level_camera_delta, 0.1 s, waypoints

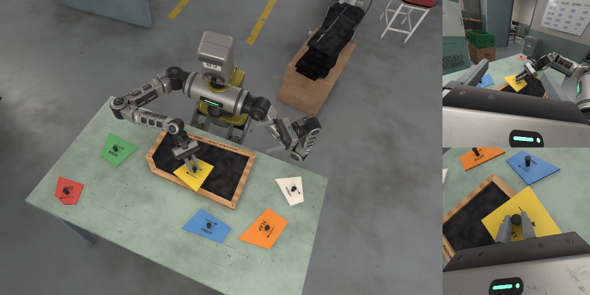R -41 1197 622, 41 67 -62, -84 0 -55, 21. L 236 965 645, -96 7 -28, -28 3 96, 110. Base. Camera 1293, 6 85 52, 100 -7 0

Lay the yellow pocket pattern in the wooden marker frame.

R570500530500497500479 L500500500 B500500500
